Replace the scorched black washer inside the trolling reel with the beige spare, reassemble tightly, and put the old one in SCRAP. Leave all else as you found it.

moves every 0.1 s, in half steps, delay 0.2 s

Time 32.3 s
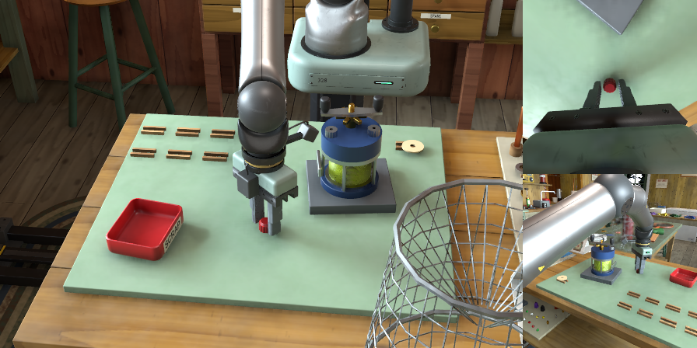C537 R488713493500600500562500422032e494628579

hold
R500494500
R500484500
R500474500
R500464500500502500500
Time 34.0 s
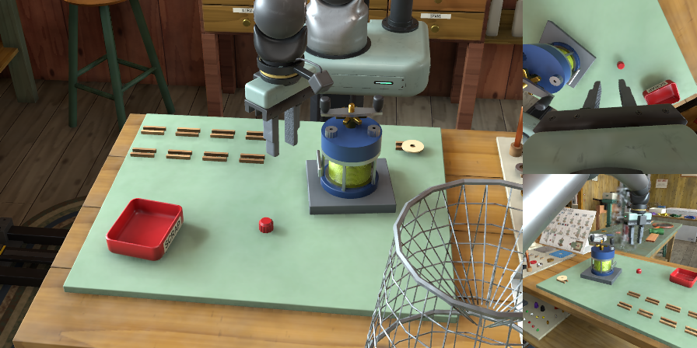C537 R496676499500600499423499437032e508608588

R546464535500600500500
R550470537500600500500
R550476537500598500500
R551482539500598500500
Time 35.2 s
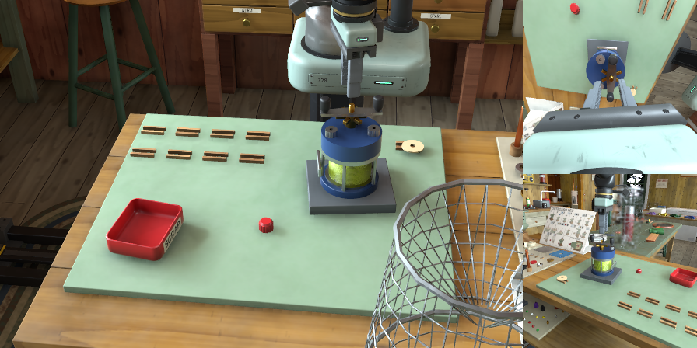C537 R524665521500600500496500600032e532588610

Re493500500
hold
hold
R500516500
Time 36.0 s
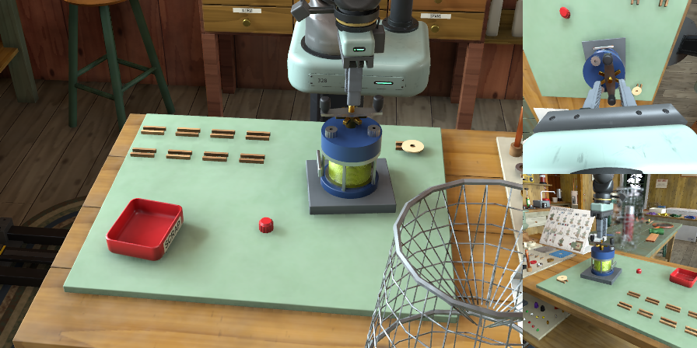C537 R525671522500600500501500600032e532588609

R500518500
R500508500
R500506500
hold
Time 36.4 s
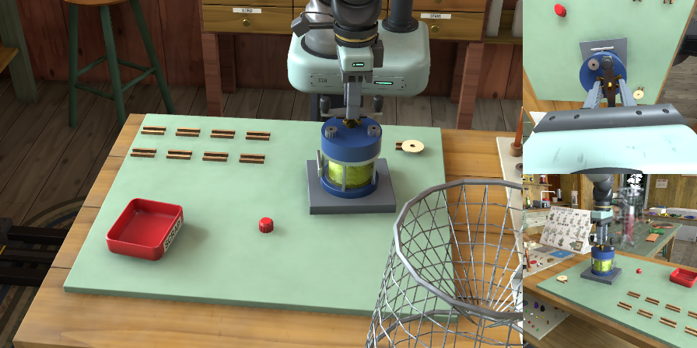C537 R525675522500600500501500600032e532589608

hold
hold
R500500500500500500485
hold
hold
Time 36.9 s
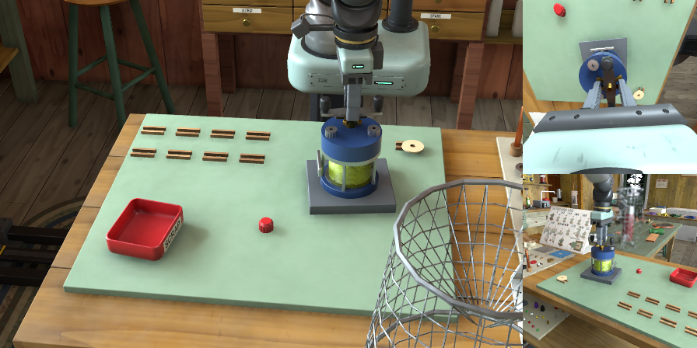C537 R525676522500600500500500600032e532589608

hold
R500496500
R500486500500500500493
R500470500500500500504
R500456500
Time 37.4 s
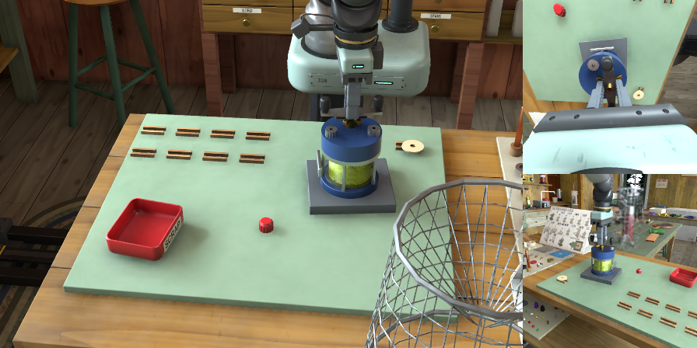C537 R525675522500600500500500600022e532589608

R496450505
R489452518
R476472535
R463506557
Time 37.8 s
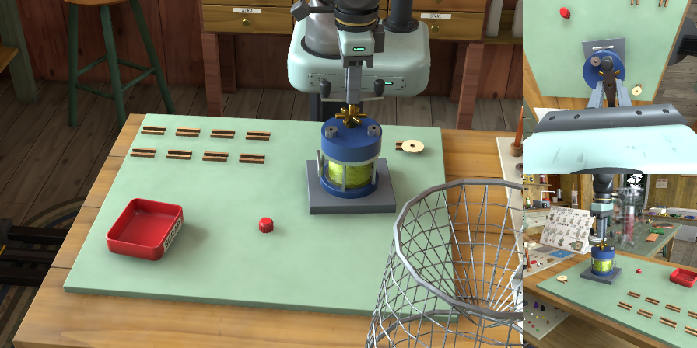C537 R525667522500600500500500600022e532587610

R456538568
R455558571
R458570564
R461576559
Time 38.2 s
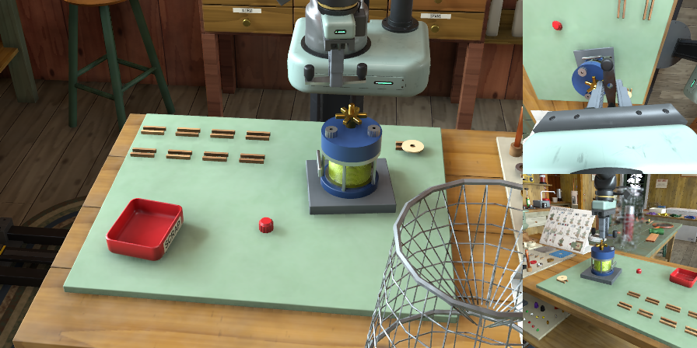C537 R517667533500600500500500600022e530583619

R465584553
R470588547
R475590541
R481590532
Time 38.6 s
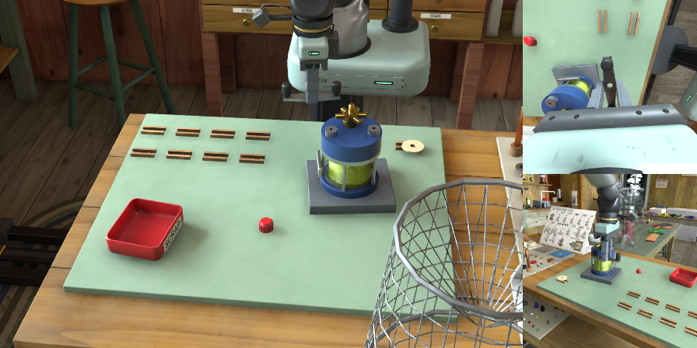C537 R509684547500600500500500600022e527581623

R487582520
R493568510
R496552505
R498538501
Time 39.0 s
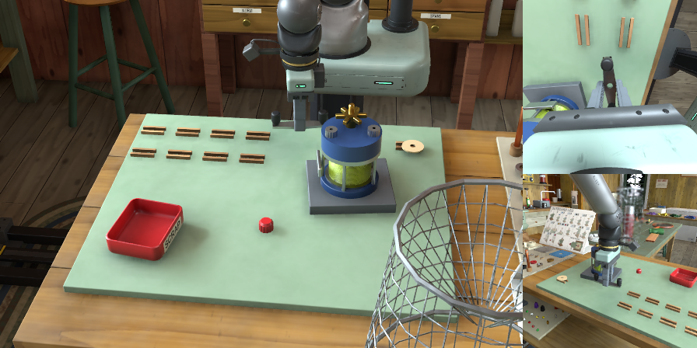C537 R504704554500600500501500600022e525584617

R500524500
R500514500
hold
R500502500
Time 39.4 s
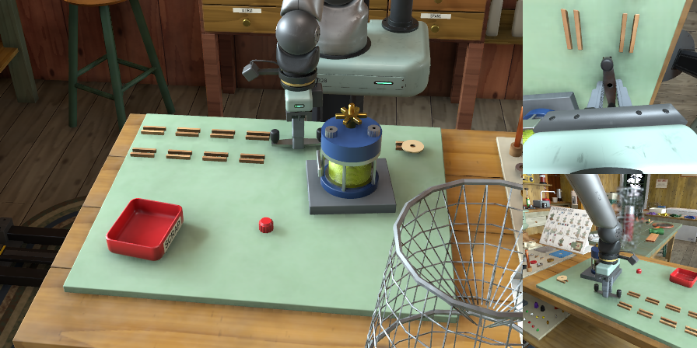C537 R504713554500600500500500600022e524587611

hold
hold
R500500500500500500540
hold
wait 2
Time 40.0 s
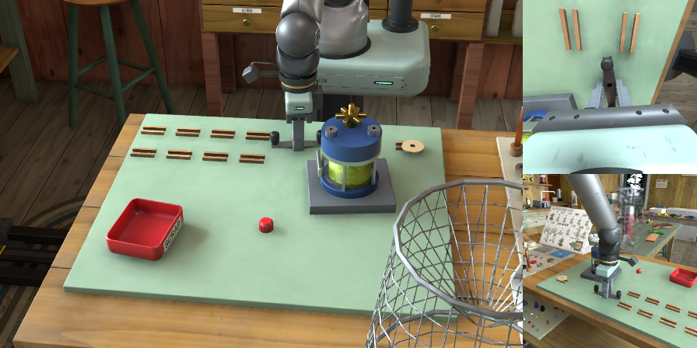C537 R504714554500600500500500600031e524587611

R500496500
R500486500
R500468500
R500448500
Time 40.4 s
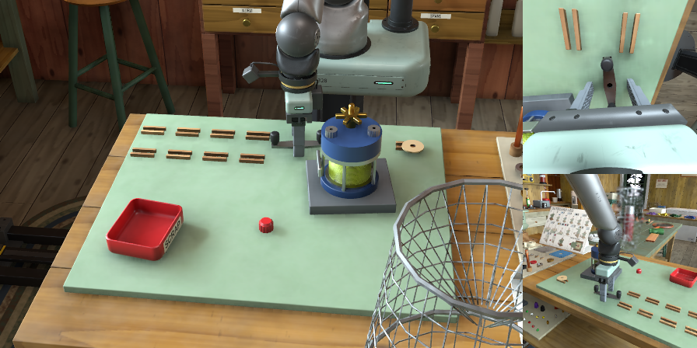C537 R504713554500600500500500600062e524587612

R504432495500504500500
R509424486500510500500
R518420474500516500500
R524422462500522500500
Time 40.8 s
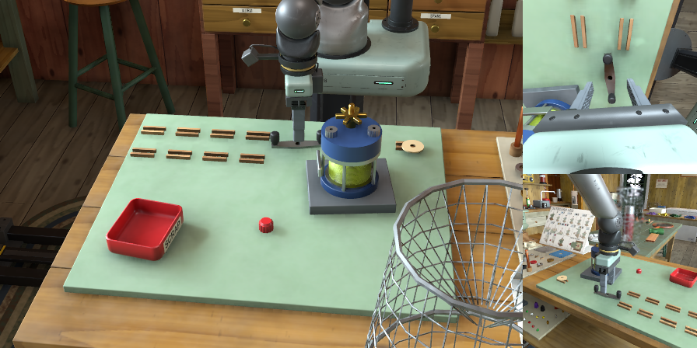C537 R504703554500600500502500600062e525584618

R532426449500526500500
R537434443502526499500
R541440437502526499500
R543444433500526500500
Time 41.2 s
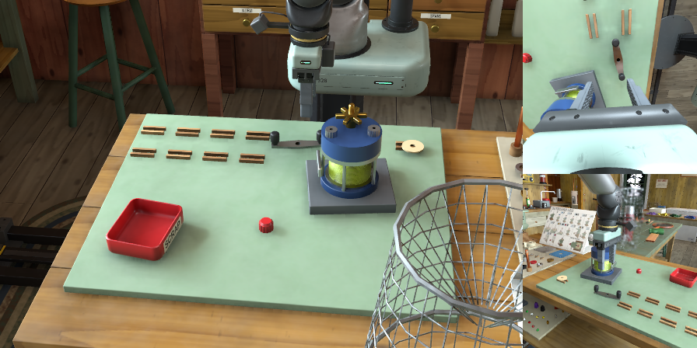C537 R510684544500600500520500598062e529582621

R544450432500526500500
R543458433500528500500
R537470443500524500500
R526484458497518500500
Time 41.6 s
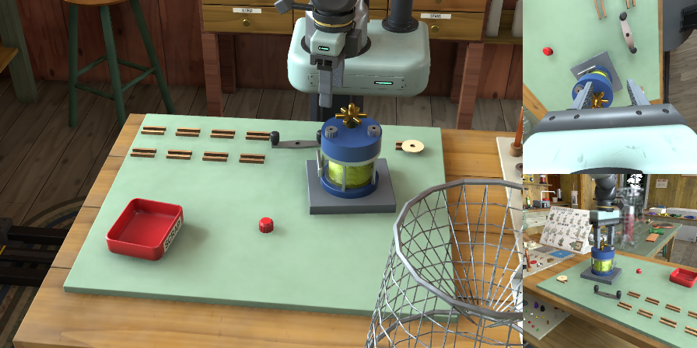C537 R518673532500600500537500593062e532585616

R515496476497512500500
R506500491
hold
hold
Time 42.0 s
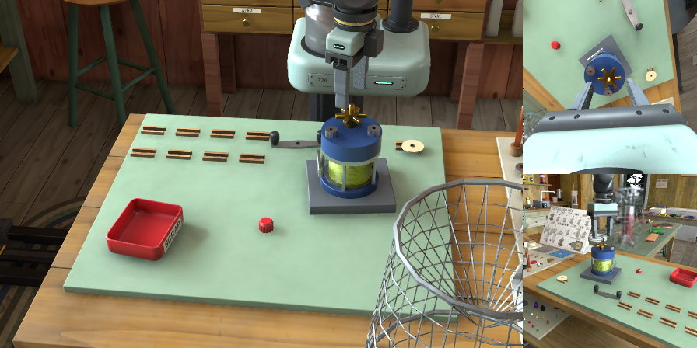C537 R525668522500600500550500587062e534588610

R500526500
R500548500
R500544500
R500526500
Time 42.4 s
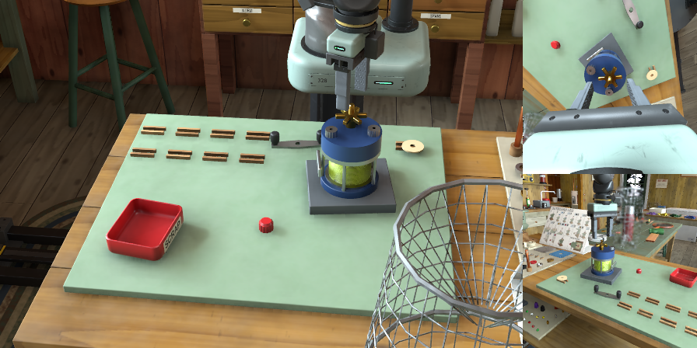C537 R525672522500600500550500586062e535589608

R500514500
R500508500
R500504500
hold
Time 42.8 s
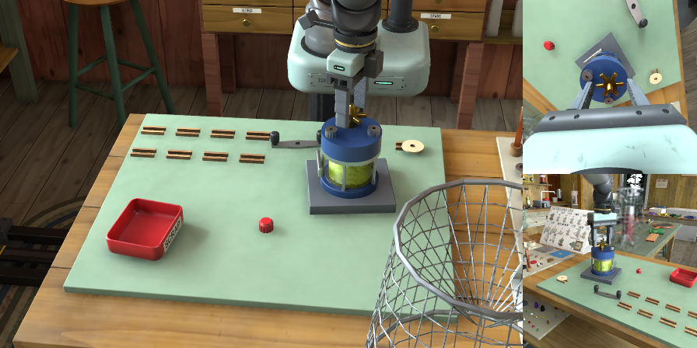C537 R525678522500600500550500586062e535589607

hold
hold
R500500500500500500460
R500500500500500500460
R500500500500500500460
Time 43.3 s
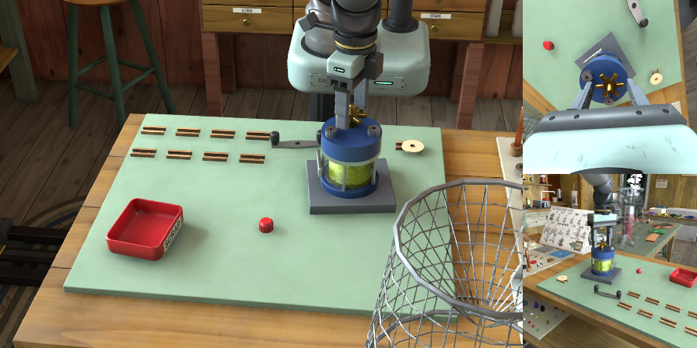C537 R525678522500600500550500586062e535590607

R500500500500500500490
R500500500500496500490
R500500500500488500490
R500500500500472500500
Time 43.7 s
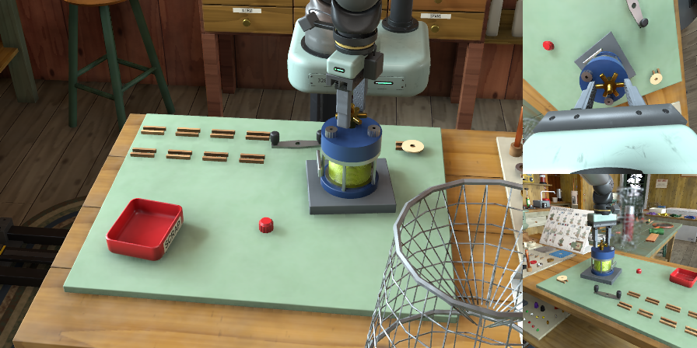C537 R525678522500600500550500587052e535589607

R500500500500452500500
R500500500500430500500
R500500500501412502500
R500500500501404502500
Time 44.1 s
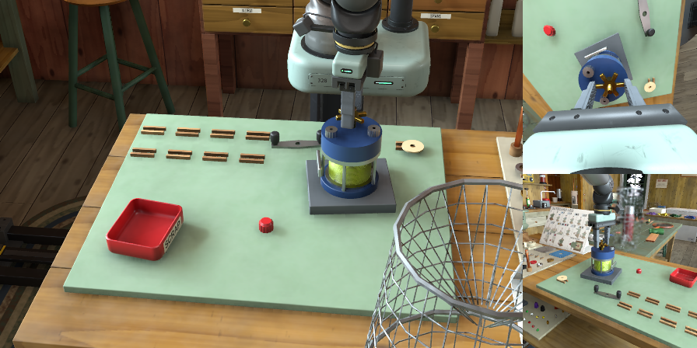C537 R525678522500600500524500597052e534589607

R500500500500400500500
R500500500501398502500
R500500500501400502500
R500500500501400502500
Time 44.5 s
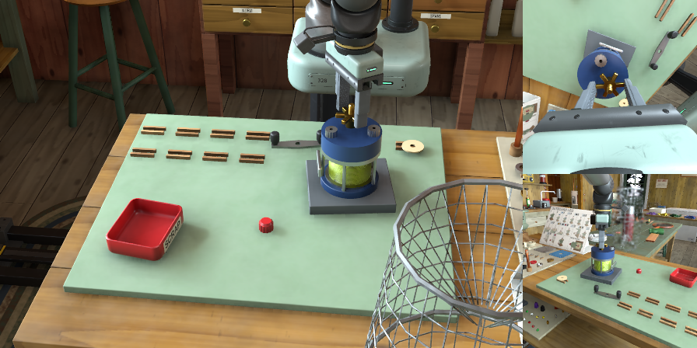C537 R525678522500600500444500583052e529589607

R499500498501398502500
R499500498501398502500
R499500498500400503500
R500500500498400501500
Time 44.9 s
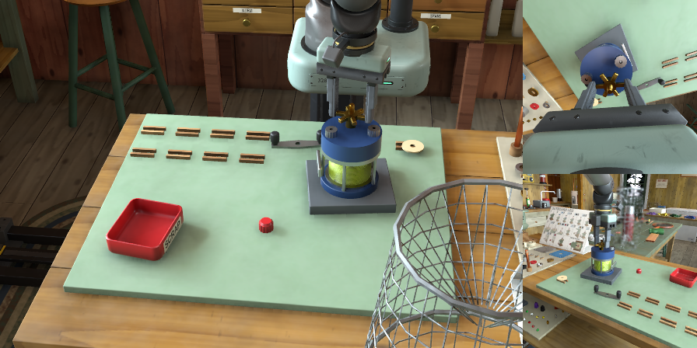C537 R525678522500600500405500530052e526589607

R500500500498400501500
R500500500498398501500e474502499
R500500500498398501500
R500500500498400501500
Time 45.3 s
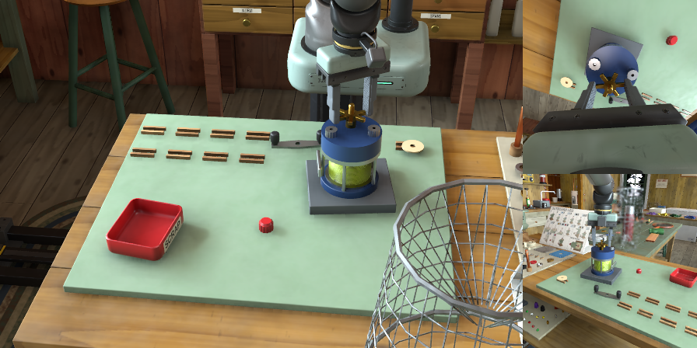C537 R525678522500600500410501456052e522590607

R500500500498400501500
R500500500498398501500
R500500500498398501500
R500500500498400501500
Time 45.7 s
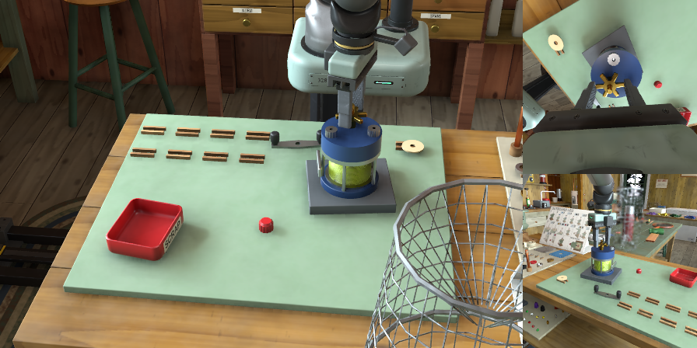C537 R525678522500600501467501406052e517590607

R500500500498400501500
R500500500498398501500
R500500500498398501500
R500500500500400500500
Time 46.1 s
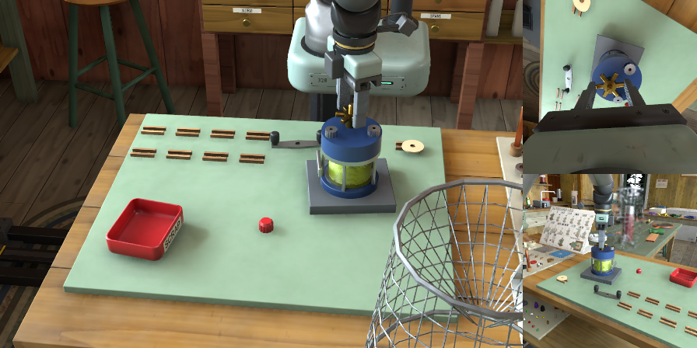C537 R525678522500600501542501409052e512591607

R500500500500400500500
R500500500500422500500
R500500500500462500500
hold
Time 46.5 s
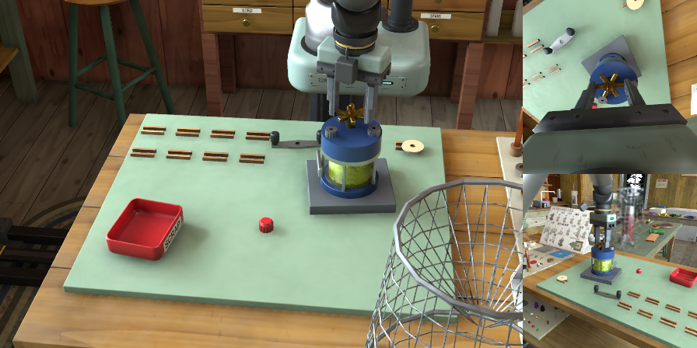C537 R525678522500600500593501462052e507593606

hold
R500500500500502500510
R500500500500502500508
hold
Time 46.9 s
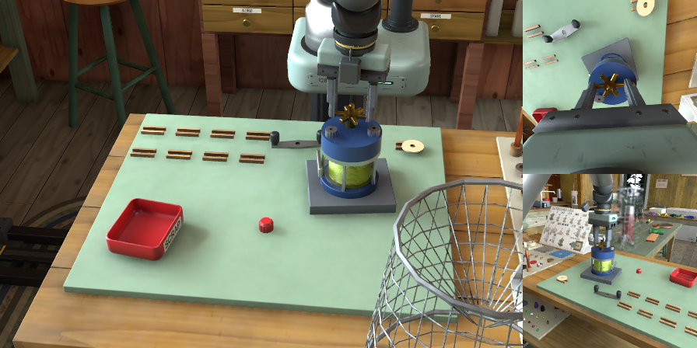C537 R525678522500600500596500471052e506594606

hold
R500500500500508500500
R500500500499548498500
R500500500499590498500
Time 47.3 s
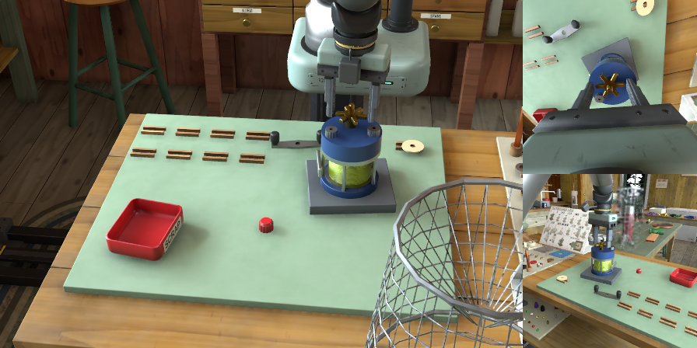C537 R525678522500600500595500468060e506593606

R500500500500610500500
R500500500500614500500
R500500500500614500500
R500498500500614500500
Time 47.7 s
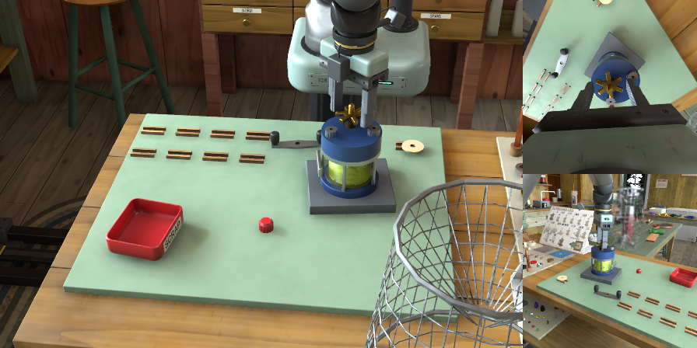C537 R525678522500600500546500411060e511591607

R500500500500614500500
R500500500500614500500
R500500500500614500500
R500500500500614500500
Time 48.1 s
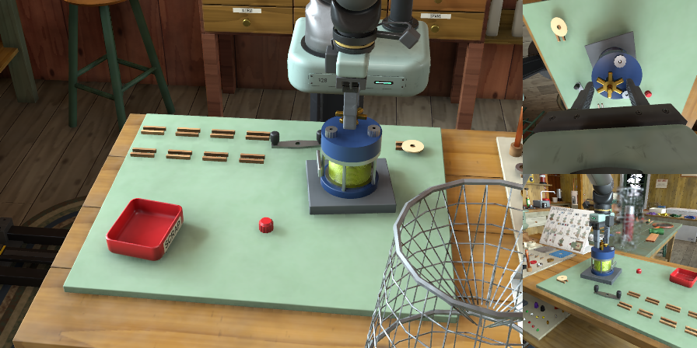C537 R525678522500600500472500404060e516590607

R500500500500614500500
R500500500500614500500
R500500500500614500500
R500500500500616500500
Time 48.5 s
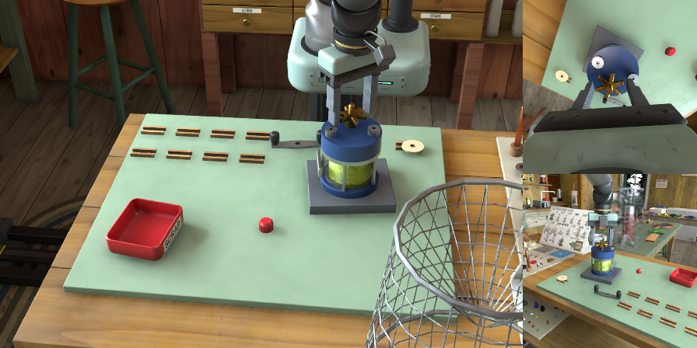C537 R525678522500600500408500460060e521589607

R500500500500614500500
R500500500499614498500
R500500500499614498500
R501500502500614500500
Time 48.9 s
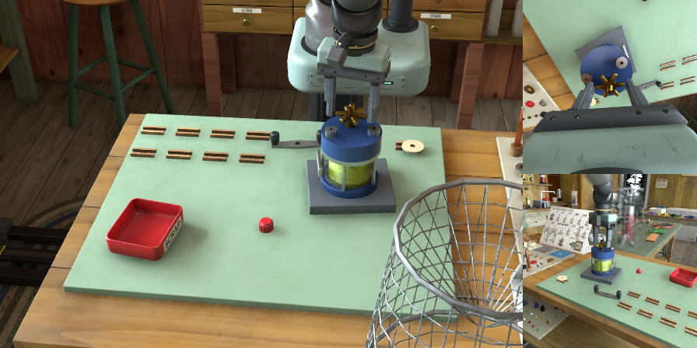C537 R525678522500600500410500544060e526589607

R500500500500614500500e514500499
R500500500500614500500
R500500500500614500500
R503500500500614500500
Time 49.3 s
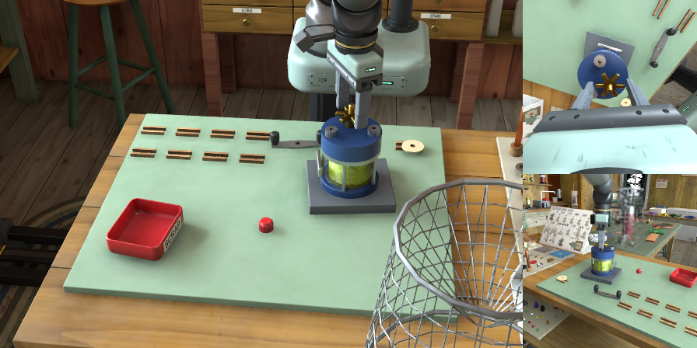C537 R525678522500600500476500597060e530589607

R500500500499614498500
R499500498500606500500
R500500500500566500500
R500500500500524500500
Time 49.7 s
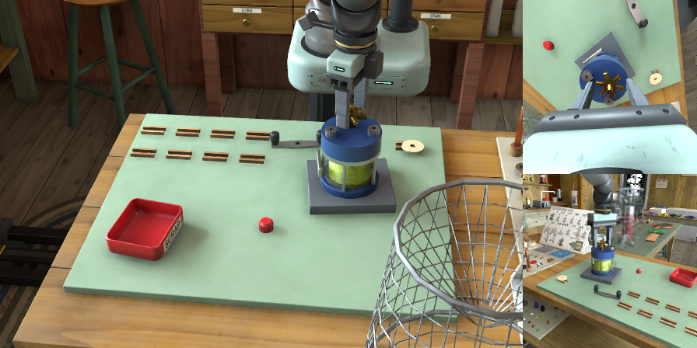C537 R525678522500600500566500575060e536590607

hold
hold
R500502500500498500460
R500500500500498500460
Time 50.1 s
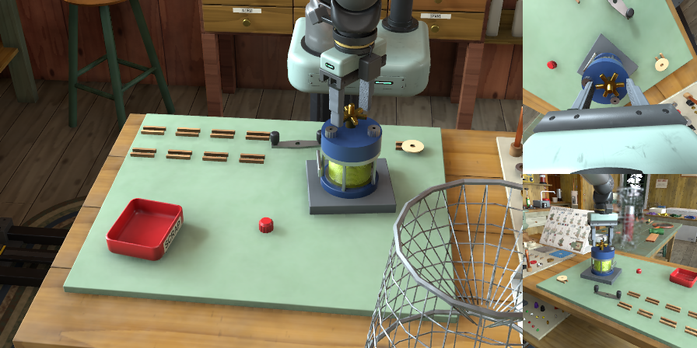C537 R525678522500600500574500568060e536590607

R500500500500500500460
R500500500498500501490
R500500500500492500490
R500500500500456500490
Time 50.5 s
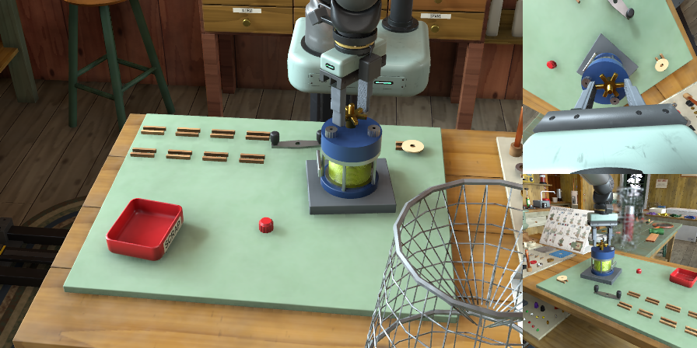C537 R525678522500600500573500568052e536590607

R500500500498416501500
R500500500500398500500
R500500500500396500500
R500500500500394500500
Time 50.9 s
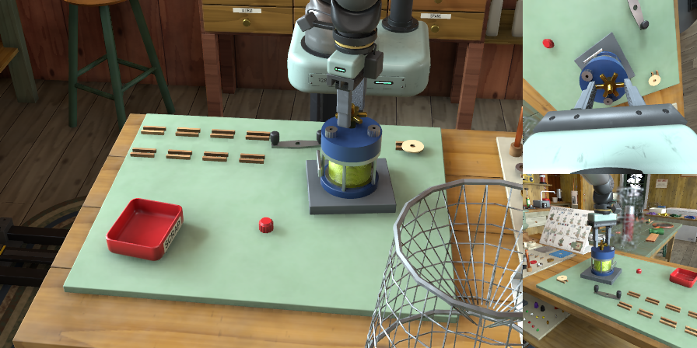C537 R525678522500600500538500592052e534589607

R500500500500394500500
R500500500500396500500
R500500500500396500500
R500500500500394500500
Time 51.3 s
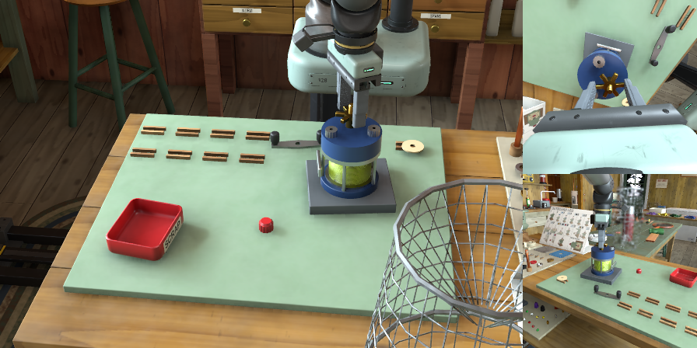C537 R525678522500600500460500592052e530589607

R500500500500394500500
R500500500500396500500
R500500500500396500500
R500500500500394500500
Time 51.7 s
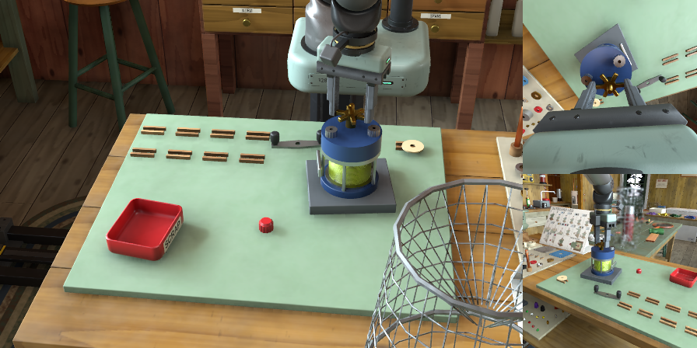C537 R525678522500600500406500535052e526589607

R500500500500394500500
R500500500500394500500
R500500500500394500500
R500500500500396500500
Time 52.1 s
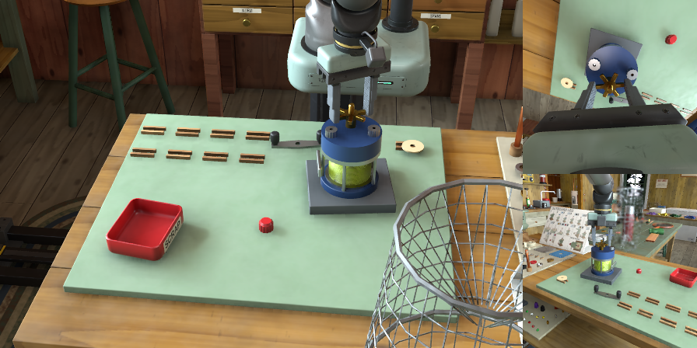C537 R525678522500600500410500457052e522589607

R500500500500396500500e473504500
R500500500500394500500
R500500500500394500500
R500500500500396500500
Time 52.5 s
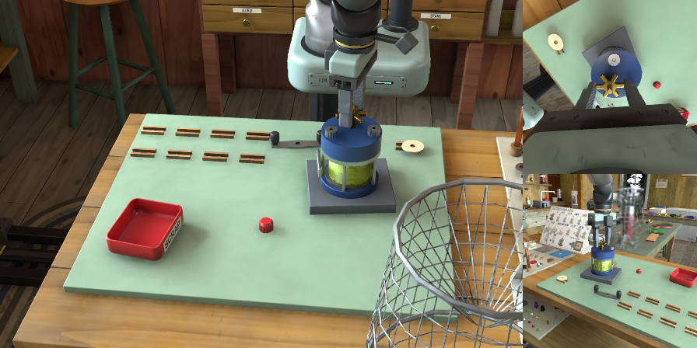C537 R525678522500600500478500402052e515590607

R500500500500396500500
R500500500500394500500
R500500500500394500500
R500500500500396500500
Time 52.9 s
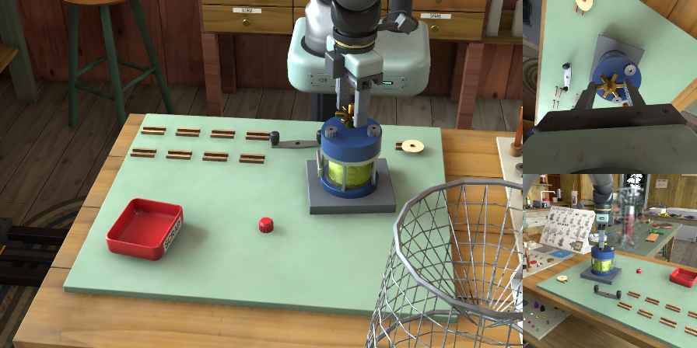C537 R525678522500600500546500411052e512591607

R500500500500402500500
R500500500500438500500
hold
hold
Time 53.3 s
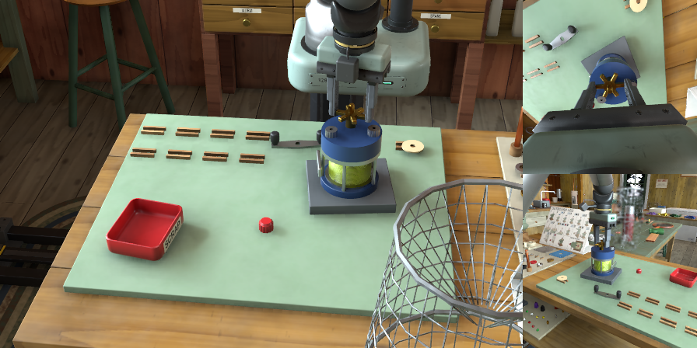C537 R525678522500600500595500468052e506593607

hold
R500500500500500500510
R500500500500500500508
hold
hold
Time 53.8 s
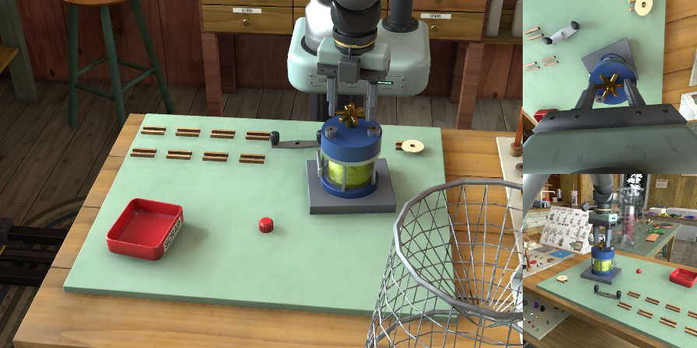C537 R525678522500600500595500469054e506593606

R500500500500526500500
R500500500500572500500
R500500500500604500500
R500500500500614500500
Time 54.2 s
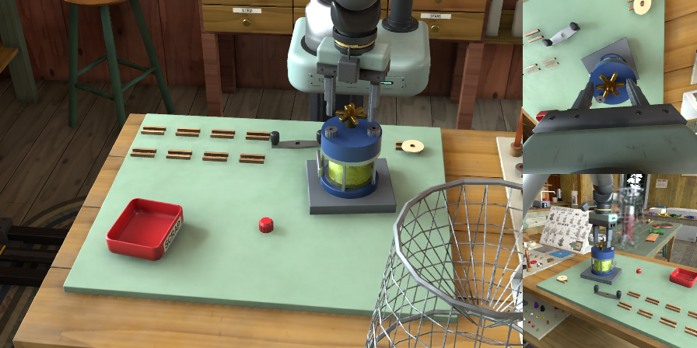C537 R525678522500600500592500462060e506593607

R500500500500614500500
R500500500500614500500
R500500500500614500500
R500500500500614500500
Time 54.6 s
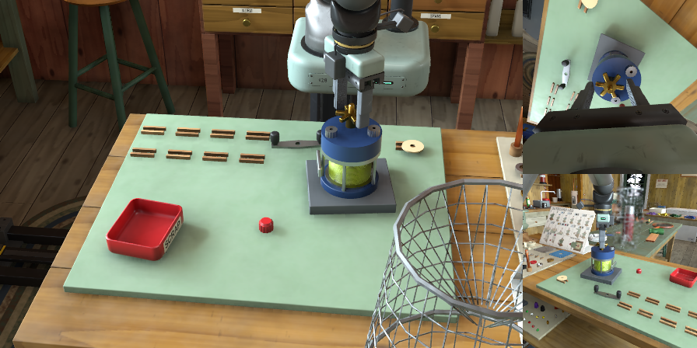C537 R525678522500600500534500406060e512591607

R502500499500614500500
R500498500500614500500
R500500500500614500500
R500500500500614500500
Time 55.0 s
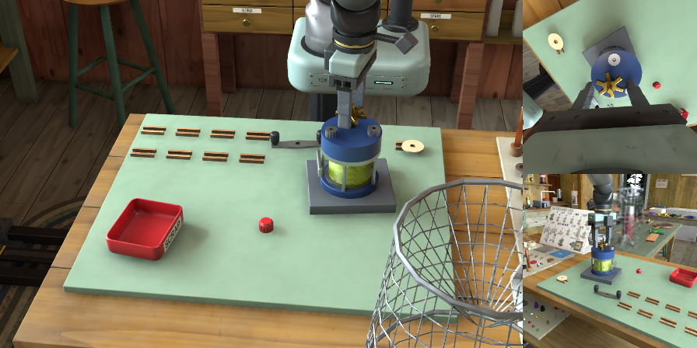C537 R525678522500600500450500413060e518590607

R500500500500614500500
R500500500500614500500
R500500500500614500500
R500500500500614500500
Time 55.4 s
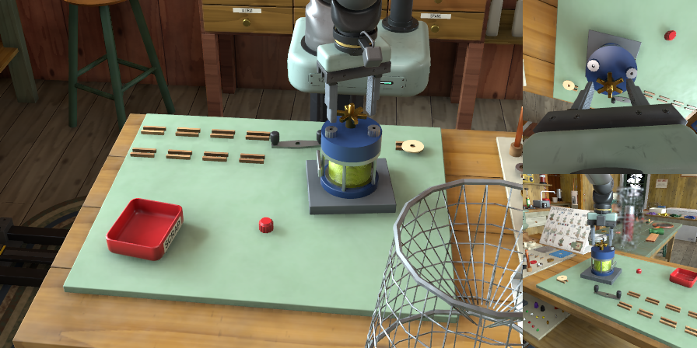C537 R525678522500600500402500482060e523589607

R500500500500614500500
R500500500500614500500
R500500500499614498500
R500500500499614498500e513500500
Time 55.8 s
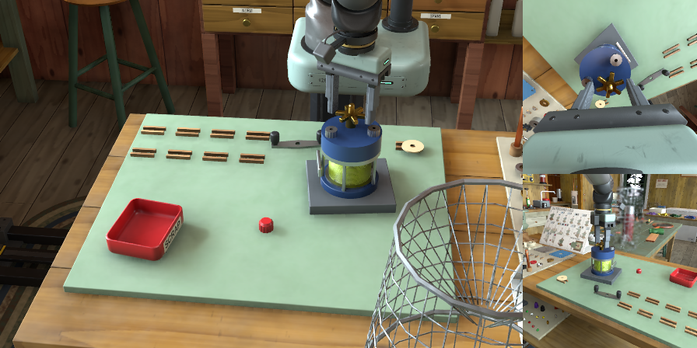C537 R525678522500600500423500564060e528589607

R500500500500614500500
R500500500500614500500
R500500500500614500500
R500500500500614500500
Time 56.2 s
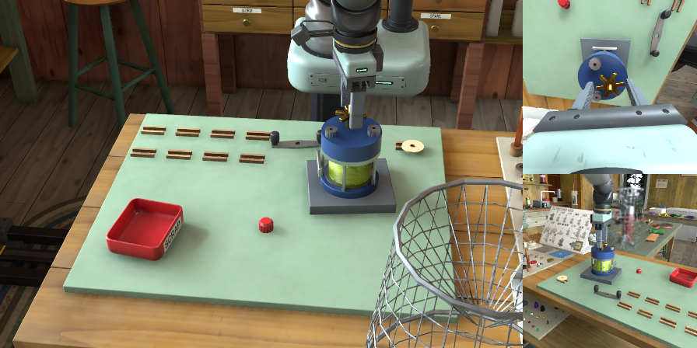C537 R525678522500600500500500600060e532589607

R500500500500588500500
R500500500500542500500
hold
hold
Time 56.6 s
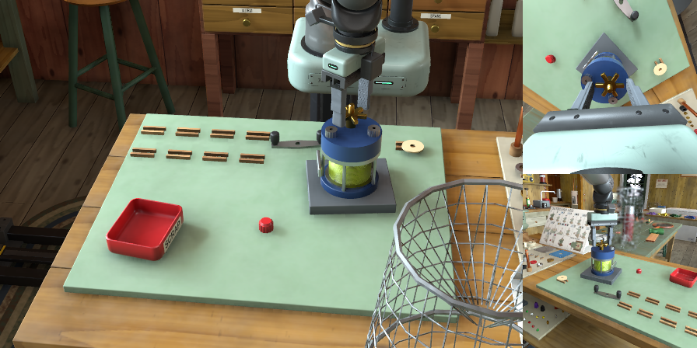C537 R525677522500600500571500570060e536590607

R500500500500500500500
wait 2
R500500500500500500460
R500500500500500500460
R500500500500500500460
